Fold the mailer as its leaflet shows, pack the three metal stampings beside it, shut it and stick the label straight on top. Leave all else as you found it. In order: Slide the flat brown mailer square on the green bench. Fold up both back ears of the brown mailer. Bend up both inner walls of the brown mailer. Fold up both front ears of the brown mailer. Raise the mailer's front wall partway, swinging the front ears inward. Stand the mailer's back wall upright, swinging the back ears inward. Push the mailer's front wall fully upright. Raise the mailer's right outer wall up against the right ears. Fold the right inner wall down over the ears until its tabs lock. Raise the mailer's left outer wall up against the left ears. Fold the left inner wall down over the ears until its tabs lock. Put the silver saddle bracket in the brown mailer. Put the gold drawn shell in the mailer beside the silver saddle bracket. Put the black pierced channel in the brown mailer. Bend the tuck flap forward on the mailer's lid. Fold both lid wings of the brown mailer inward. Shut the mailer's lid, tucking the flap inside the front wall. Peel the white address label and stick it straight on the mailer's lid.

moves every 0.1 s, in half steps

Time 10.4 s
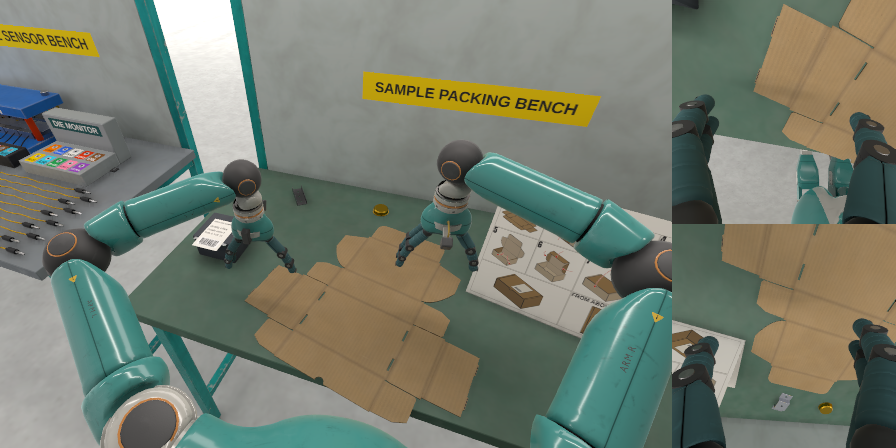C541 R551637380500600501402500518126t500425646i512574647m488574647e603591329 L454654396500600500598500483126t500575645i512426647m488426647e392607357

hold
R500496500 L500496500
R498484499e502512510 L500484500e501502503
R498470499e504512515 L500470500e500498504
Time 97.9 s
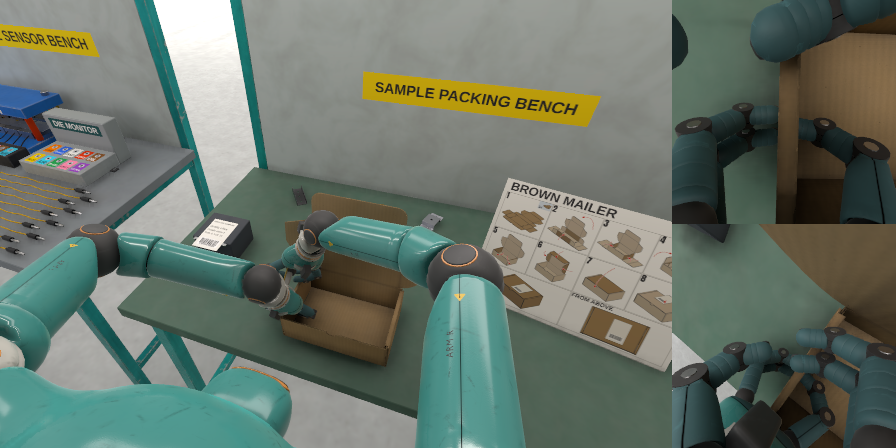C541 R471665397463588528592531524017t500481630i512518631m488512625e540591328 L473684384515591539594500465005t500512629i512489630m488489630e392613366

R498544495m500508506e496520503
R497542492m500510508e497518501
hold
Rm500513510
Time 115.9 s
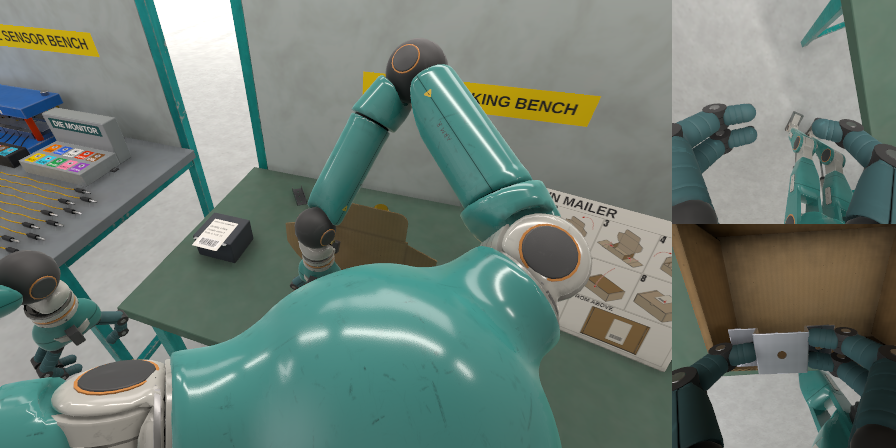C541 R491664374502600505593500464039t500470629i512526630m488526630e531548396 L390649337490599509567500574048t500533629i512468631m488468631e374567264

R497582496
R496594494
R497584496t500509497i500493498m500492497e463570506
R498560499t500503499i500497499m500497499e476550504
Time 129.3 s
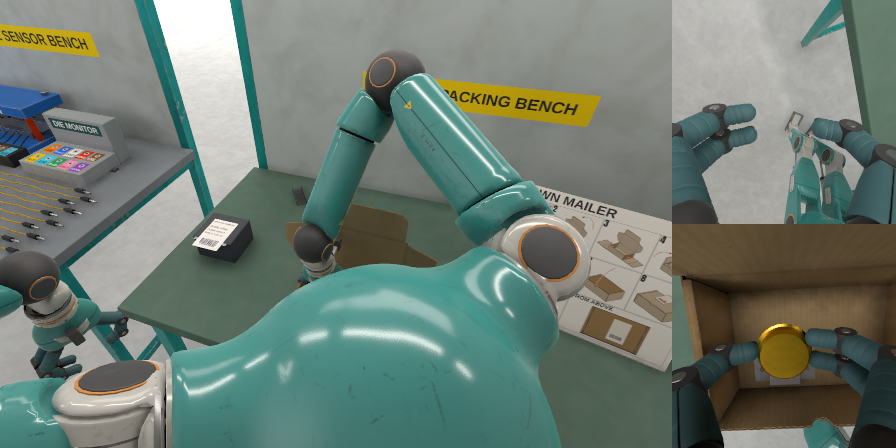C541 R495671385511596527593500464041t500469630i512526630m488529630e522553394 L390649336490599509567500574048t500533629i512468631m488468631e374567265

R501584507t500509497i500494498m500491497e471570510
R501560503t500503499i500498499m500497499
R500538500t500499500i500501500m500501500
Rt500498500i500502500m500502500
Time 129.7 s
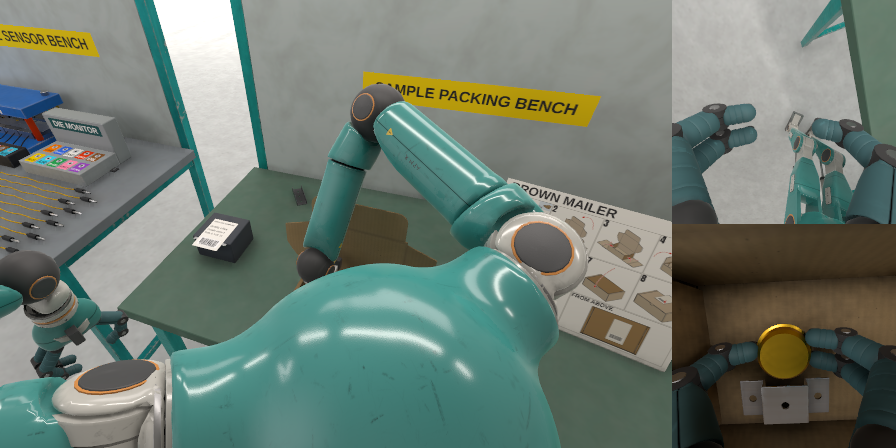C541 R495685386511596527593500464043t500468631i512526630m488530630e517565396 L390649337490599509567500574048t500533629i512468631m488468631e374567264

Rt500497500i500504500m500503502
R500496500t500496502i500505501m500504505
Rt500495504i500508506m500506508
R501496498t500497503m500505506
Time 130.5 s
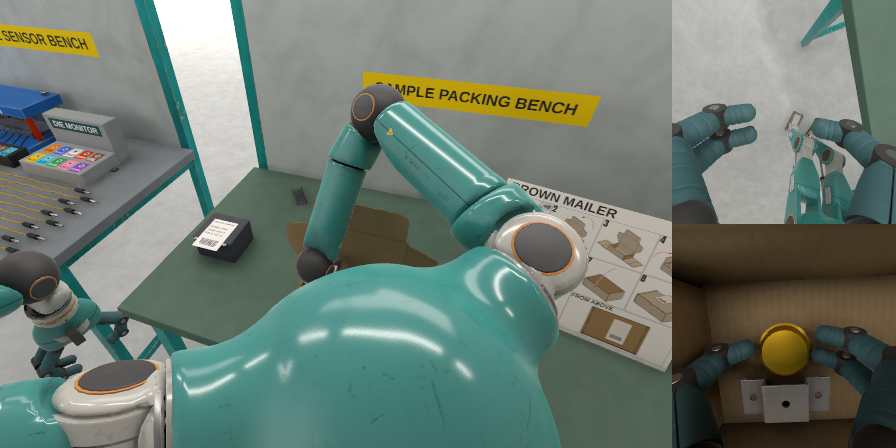C541 R495684386511596527593500464053t500464634i512536636m488533636e517564396 L390649336490599509567500574048t500533629i512468631m488468631e374567265

R500494500
R500472500t500498500m500507502
R500442500t500498501m500503500
R497414496m500498497e524422483
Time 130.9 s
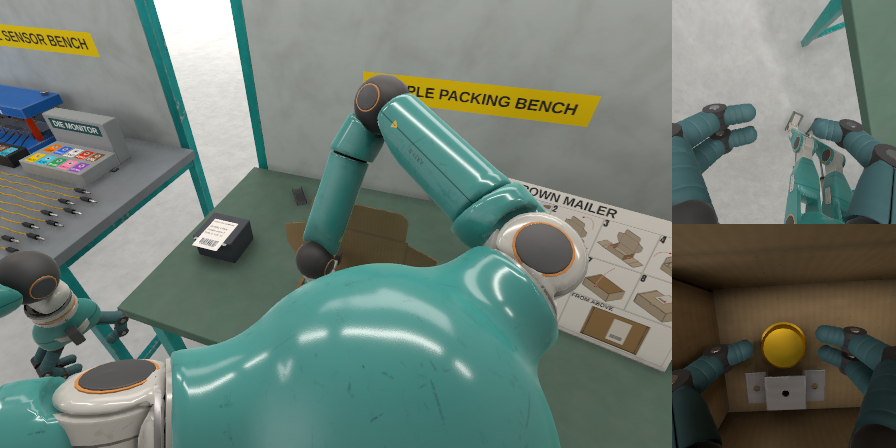C541 R495677386511596527593500464058t500463634i512536636m488540639e520559395 L390649337490599509567500574048t500533629i512468631m488468631e374567264

R495404487m500496497e528414476
R494412463495500502500e528426476
R495430446489500504500m500498499e524442478
R497462461e512472488
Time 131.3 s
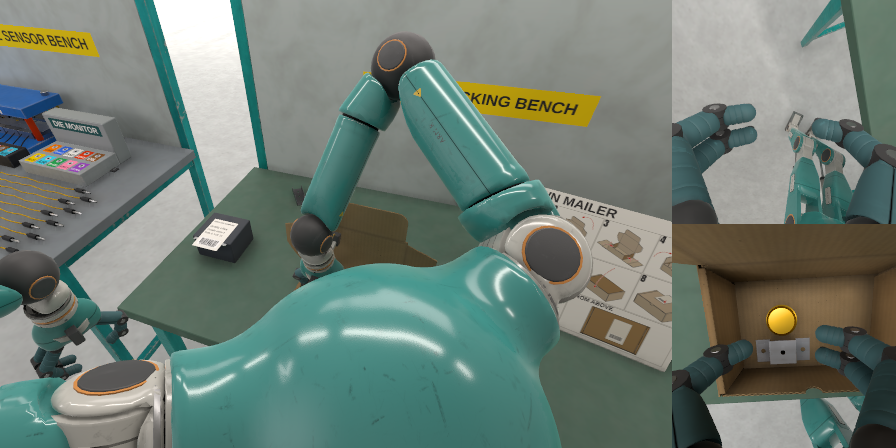C541 R494659378509597524593500464057t500463635i512536636m488537636e525543390 L390649336490599509567500574048t500533629i512468631m488468631e374567265

R498486486
hold
hold
hold
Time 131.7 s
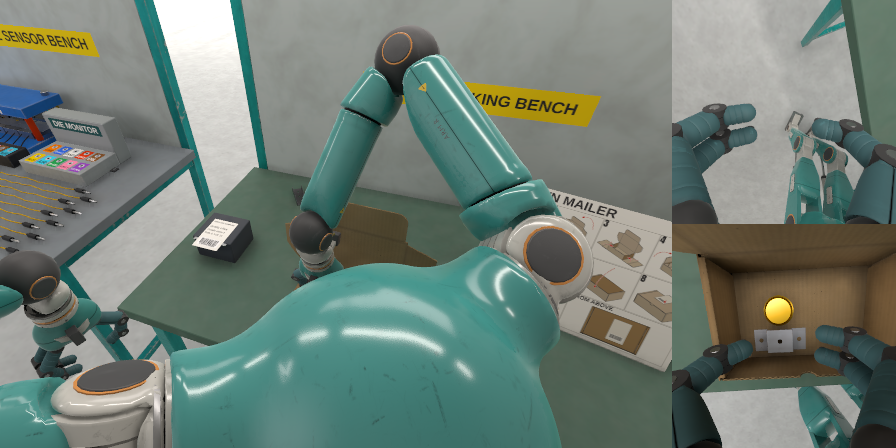C541 R494657377509597523593500464056t500462635i512536636m488536636e526542390 L390649337490599509567500574048t500533629i512468631m488468631e374567265

hold
B500501498
B500503492
B501506484
B502510475
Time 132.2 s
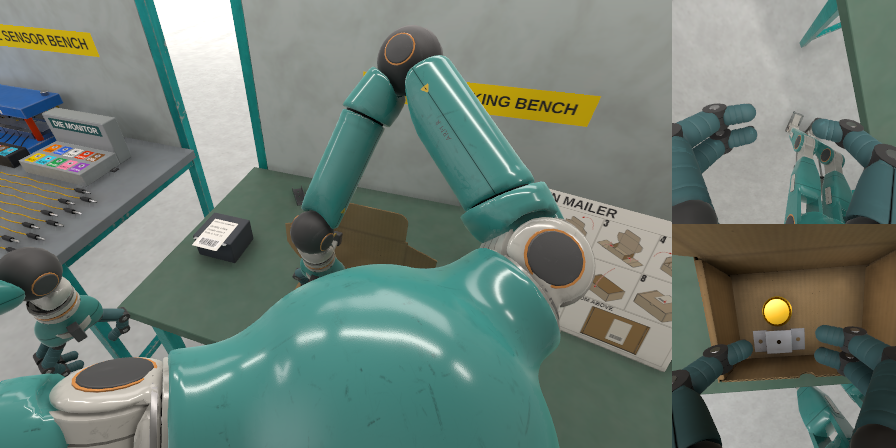C541 R495657377509597522592500462056t500462635i512536636m488536636e527542389 L390649339490599509569500572048t500533629i512468631m488468631e372567267

B503513467
B503516458
B504519451
B505522444
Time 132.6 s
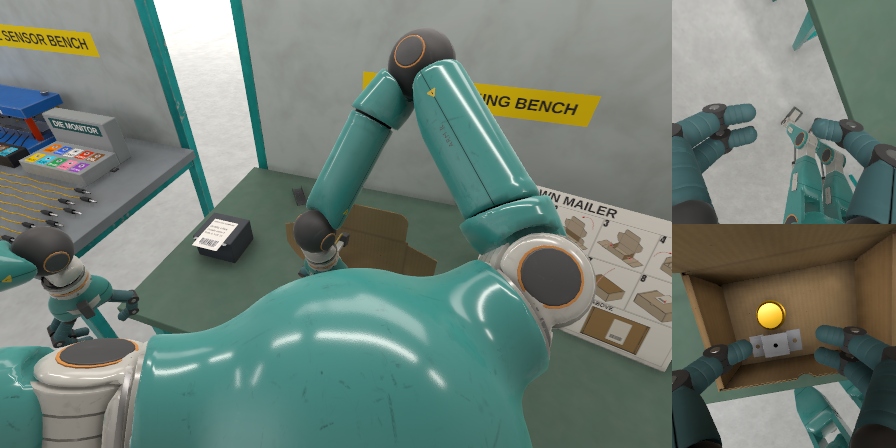C541 R497657377512597521587500451056t500462635i512536636m488536636e531542385 L389649352491599510577500564048t500533629i512468631m488468631e363567283

B506524438
B506526432
B507527428
B507529424
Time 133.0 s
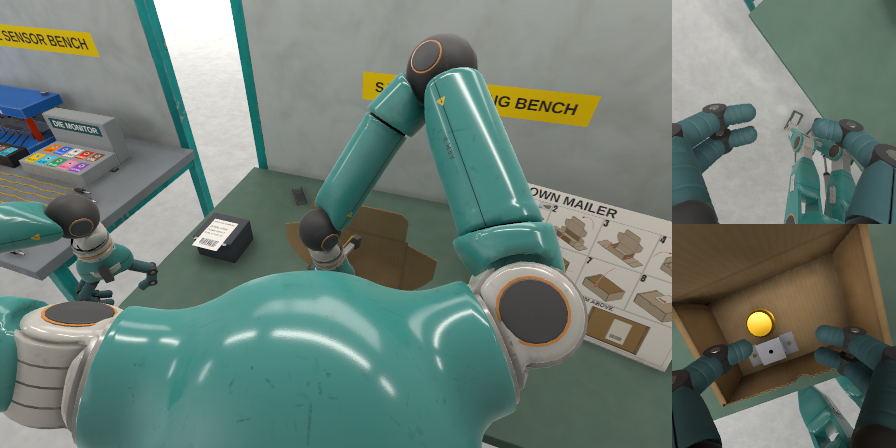C541 R502657376516597518576500435056t500462635i512536636m488536636e536542378 L391649373494599512588500547048t500533629i512468631m488468631e351567311

B507530421
B508531419
B508531418
B508532417
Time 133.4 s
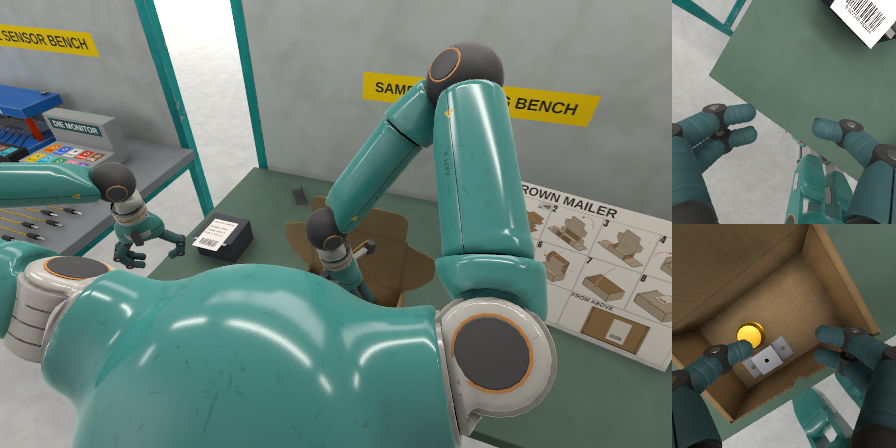C541 R506657374519597515560500420056t500462635i512536636m488536636e541542367 L397649394496599513596500527048t500533629i512468631m488468631e345567346

B508532417
B508531418
B508530421
B507529425
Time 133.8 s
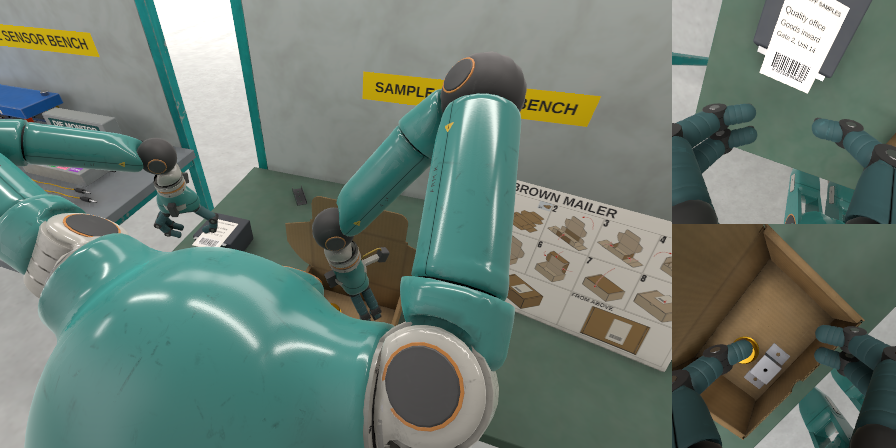C541 R512657370522597509536500407056t500462635i512536636m488536636e543542356 L412649420500599513600500500048t500533629i512468631m488468631e348567383

B506527429
B506525434
B506523439
B505521445
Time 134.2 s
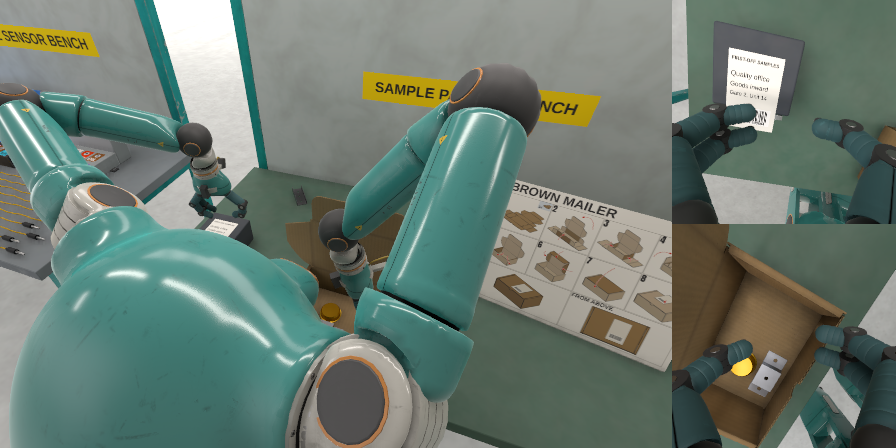C541 R515657367524597505519500402056t500462635i512536636m488536636e543542346 L425649434502599513598500482048t500533629i512468631m488468631e358567412

B504518453
B503515460
B502512468
B502509476
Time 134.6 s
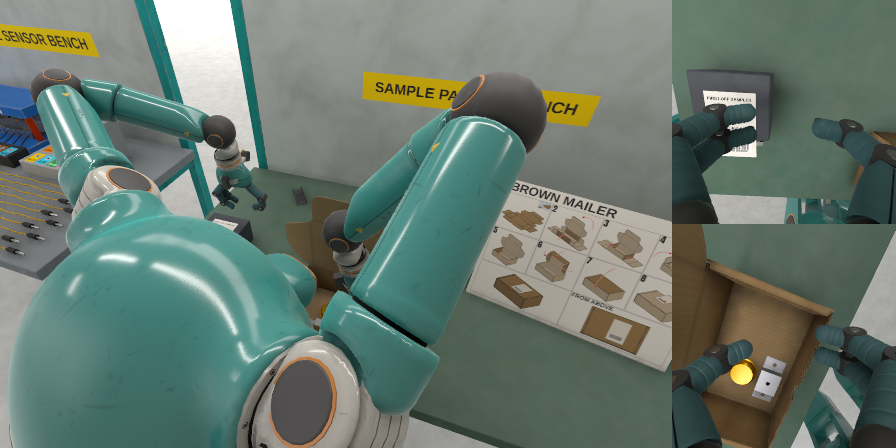C541 R517657364524597501504500400056t500462635i512536636m488536636e542542340 L438649443504599512595500468048t500533629i512468631m488468631e366567429

B501506485
B500503493
hold
hold
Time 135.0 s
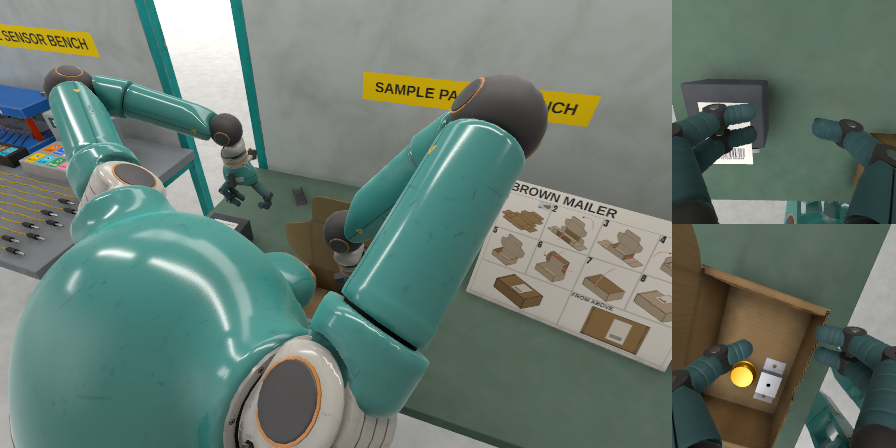C541 R517657364524597501502500400056t500462635i512536636m488536636e541542339 L441649445505599512594500465048t500533629i512468631m488468631e368567432

hold
hold
L516516539498488499500
L533530579496478500500
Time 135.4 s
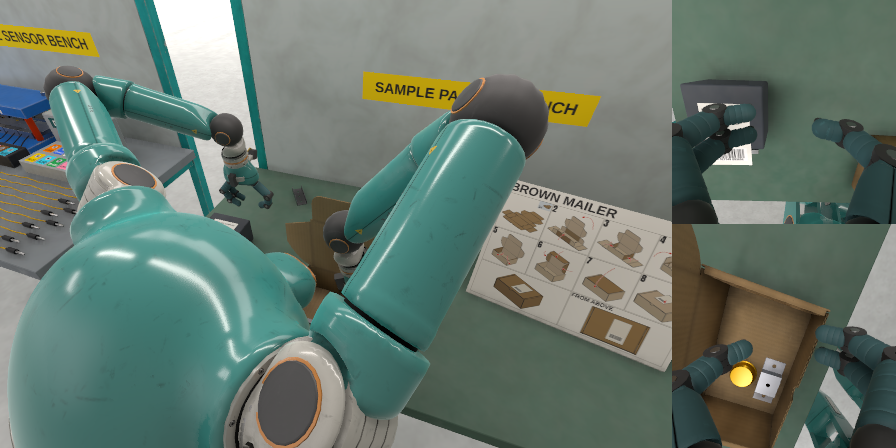C541 R517657363524597501502500400056t500462635i512536636m488536636e541542339 L442650448505599512595500468048t500533629i512468631m488468631e369568434

L540538595496472500500
L542536596496472500500
L540534595498472499500
L540534595498472499500
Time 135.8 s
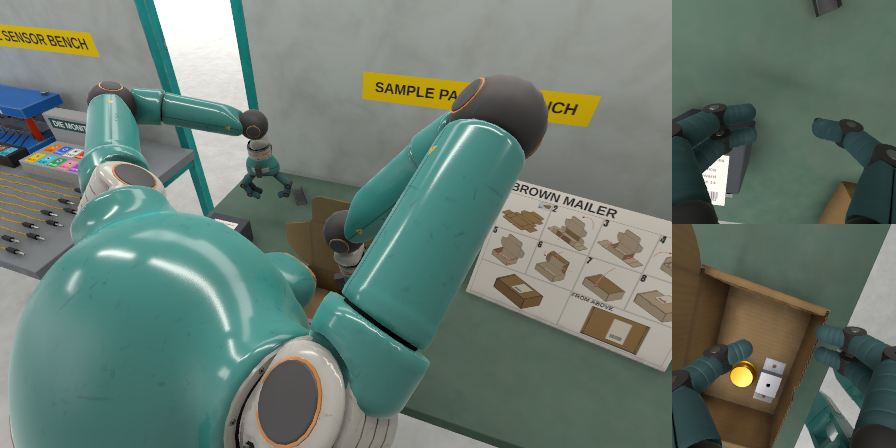C541 R517657364524597501502500400056t500462635i512536636m488536636e541542339 L451658468502600509599499488048t500533629i512468631m488468631e381579442

L540536595497472501500
L541536594497472501500
L541536594498472499500e582540523
L538536595500474500500
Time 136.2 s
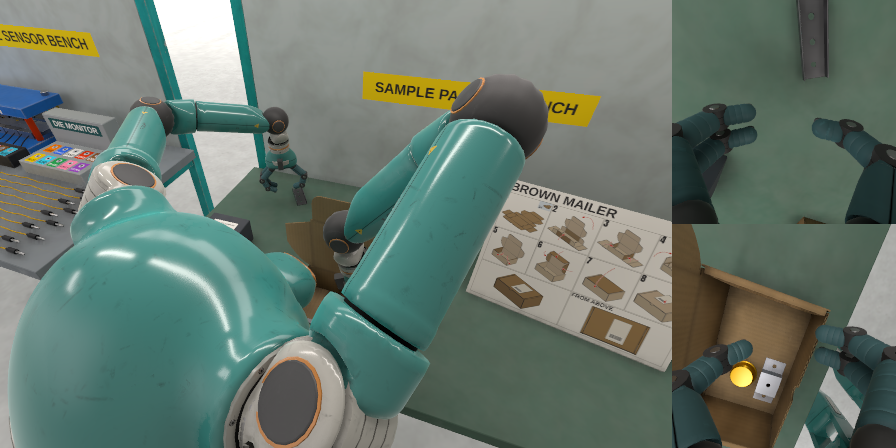C541 R517657364524597501502500400056t500462635i512536636m488536636e541542339 L459666488500600506600499509048t500533629i512468631m488468631e397590448

L535530587499476502500
L532528576499478502500
L526522560500482500500
L514512531502490501500
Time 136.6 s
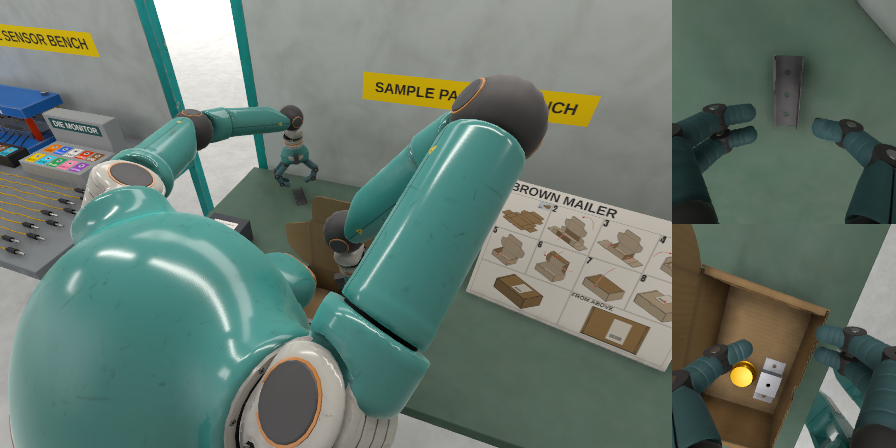C541 R517657364524597501502500400056t500462635i512536636m488536636e541542339 L466672504499600504597500525048t500533629i512468631m488468631e417598449

hold
hold
hold
L497530501
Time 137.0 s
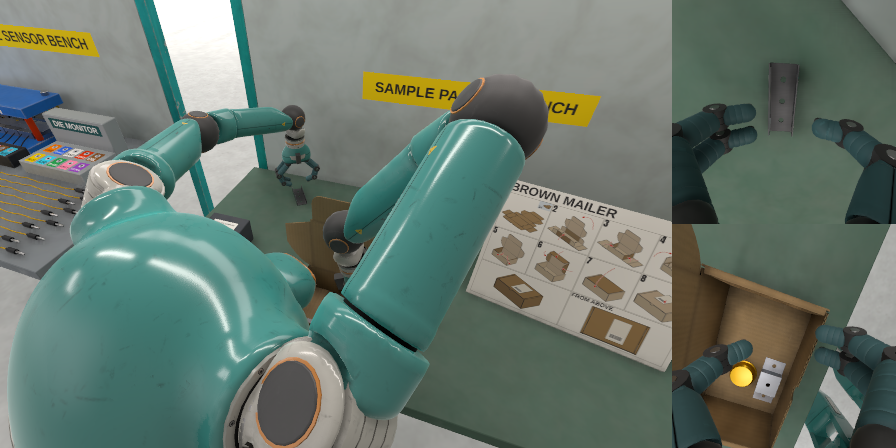C541 R517657364524597501502500400056t500462635i512536636m488536636e541542339 L466673506498600505596500527048t500533629i512468631m488468631e419598449

L496556503
L496564500500502500500
L497550501t500496500i500504500m500504500
L500536500t500495500i500505500m500505500
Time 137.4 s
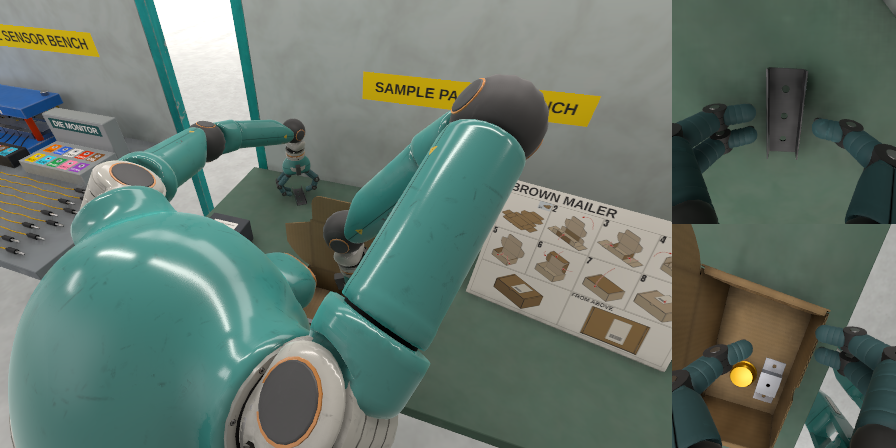C541 R517657364524597501502500400056t500462635i512536636m488536636e541542339 L466683506498600505597500526048t500533629i512468631m488468631e422604448

L500528500t500496500i500505500m500505500
L500516500i500501500m500501500
Lt500496499i500502499m500502499
Lt500493497i500504498m500504499
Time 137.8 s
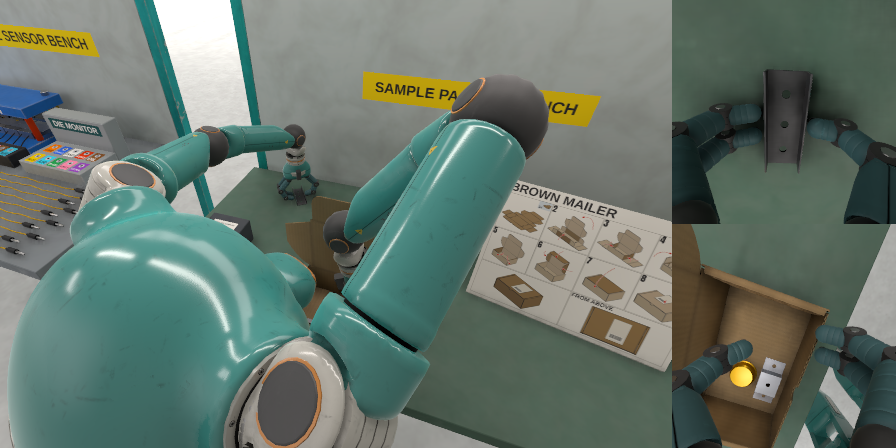C541 R517657364524597501502500400056t500462635i512536636m488536636e541542339 L466687506498600505597500526038t500529629i512473630m488473630e423606447

L500504500t500492497i500505498
Lt500491497i500507498m500507499
Lt500492497i500507498m500507499
hold
Lt500491497i500508498m500508498
hold
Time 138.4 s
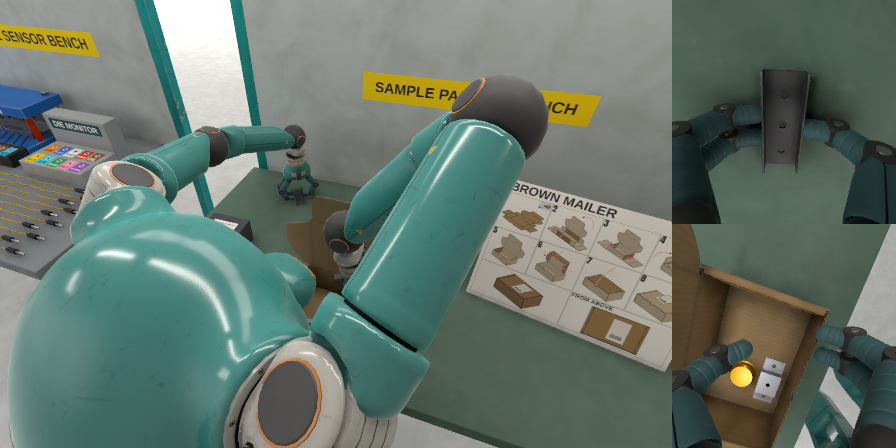C541 R517657363524597501502500400056t500462635i512536636m488536636e541542339 L466688506498600505597500526029t500523628i512476629m488476629e423607447

Li500509498m500509498
Li500509497
hold
R504500500500498500500 L500498500
R524500492501490503500 L501476498
R545498482500480504500 L502450492
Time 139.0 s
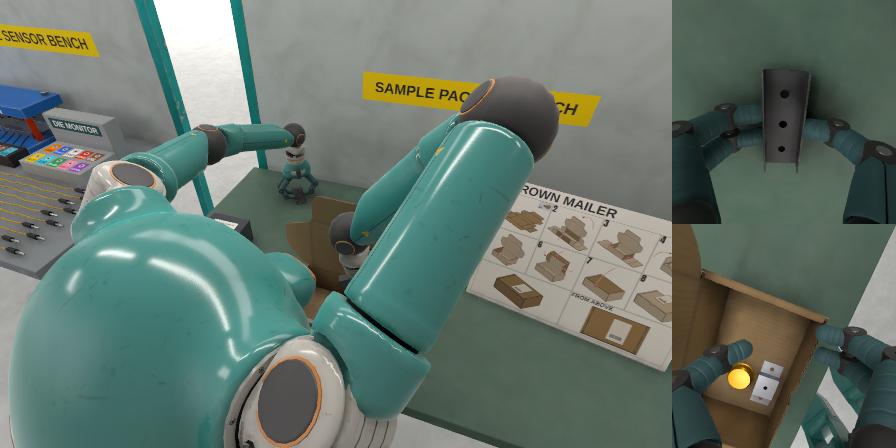C541 R520657363523597502507501400056t500462635i512536636m488536636e543542337 L466685506498600505597500526029t500523629i512476630m488476629e422606447

R555498478500474504500 L503426477
R558498477500472504500 L500418460
R555500478502474505500 L499418453500502500500
R554500480503474504500e558512428 L500422446498504499500
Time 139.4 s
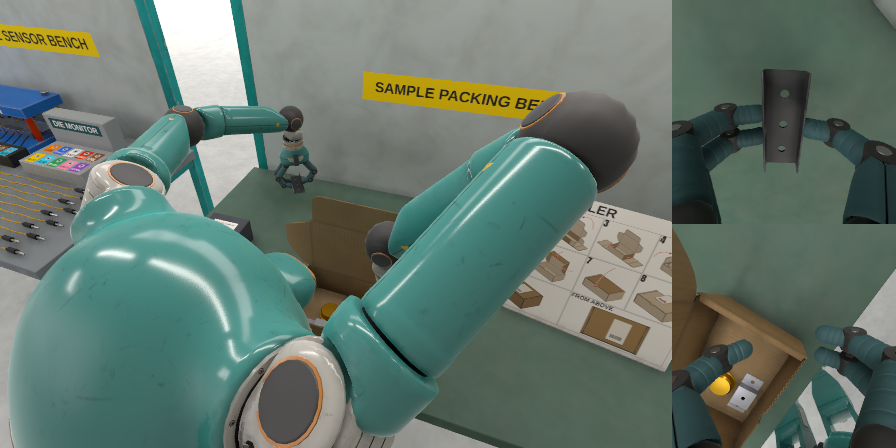C541 R532657358519598507526502404056t500462635i512536636m488536636e553541325 L466668497499600506597500525029t500523629i512476630m488477629e411595449

R555500478501474503500e565526418 L501434443498510499500
R557498479501474503500e566536407 L503446439498518499500
R557500479503474504500e556538405 L503460435497526501500
R557500479504474502500e545534404 L502470432499530502500
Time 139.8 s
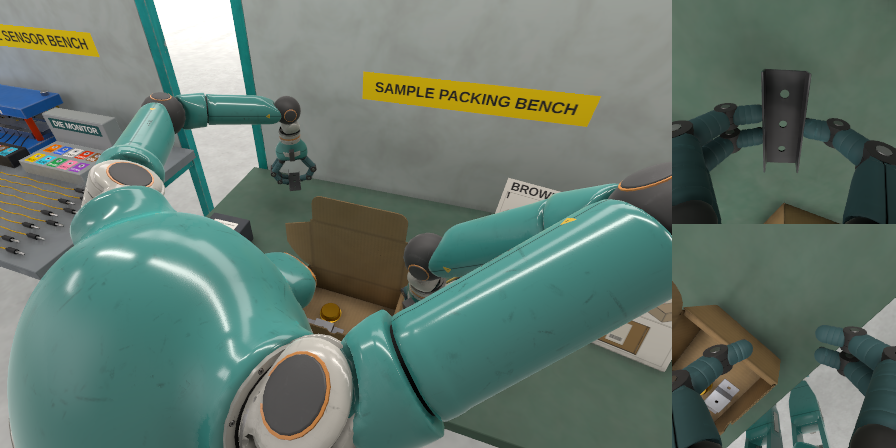C541 R545657353515598512544505411056t500462635i512536636m488536636e567548305 L466657484499600505599500510029t500523629i512476630m488477629e401587449

R555498478504474502500e531528410 L501478429500532500500
R554498480504474502500e525528414 L501484429498534499500
R554500480504474502500e518528418 L501486429497536501500
R557500479502474501500e514528418 L504484428499536502500
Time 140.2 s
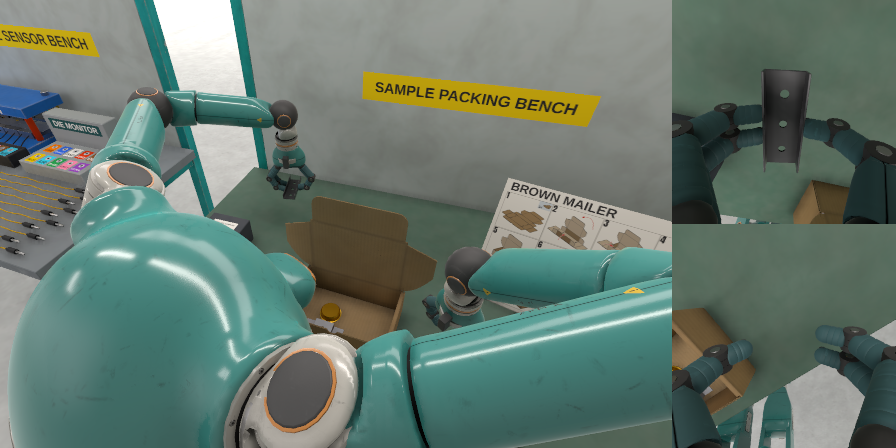C541 R556657349511598517561507421056t500462635i512536636m488536636e572554286 L467654468500600505599500484029t500523629i512476630m488477629e396584448

R558496482504472500500 L505478431500536500500
R553502479504474500500 L502484432498534499500
R530500488503484499500 L501490458498522499500
R511498496
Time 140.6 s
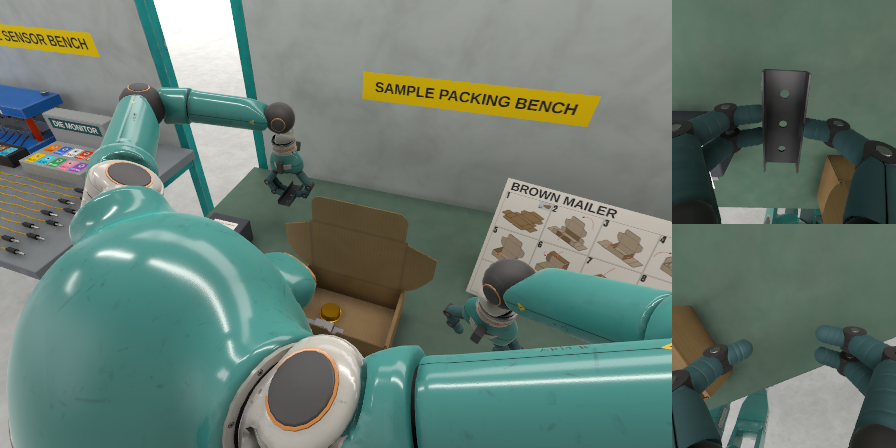C541 R565656346508597521571509431056t500462635i512536636m488536636e573557274 L467650457502600505594500465029t500523629i512476630m488477629e393581447

L500502500
hold
hold
hold
B498498503
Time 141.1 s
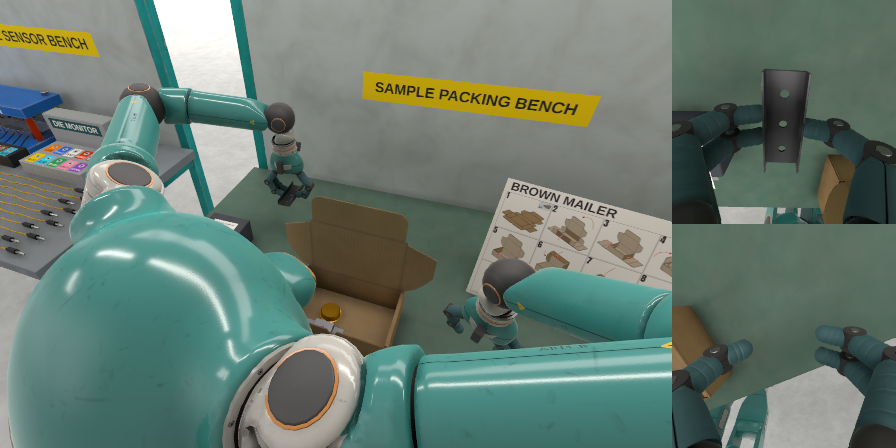C541 R565656346509597521571508431056t500462635i512536636m488536636e573557274 L467651457502600505594500465029t500523629i512476630m488477629e393581447

B492494510
B485487520
B477480530
B470474539
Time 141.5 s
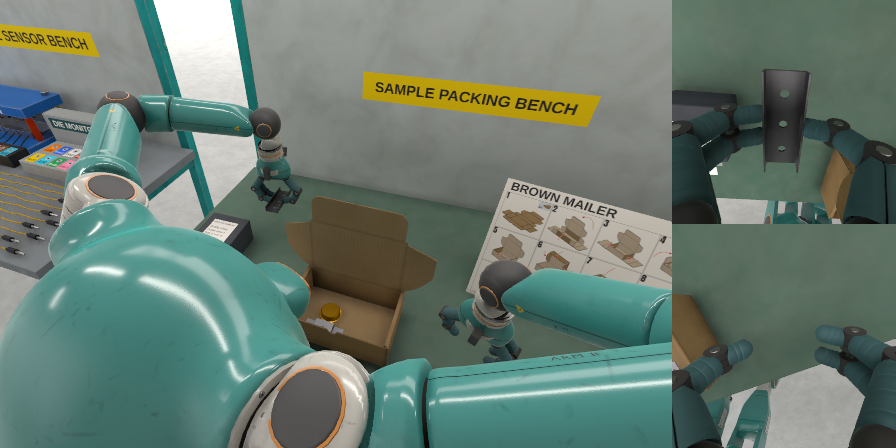C541 R563656344507597521576508436056t500462635i512536636m488536636e574557273 L457651449502600505596500472029t500523629i512476630m488477629e386581436

B464469546
B461466551
B459463555
B459463555
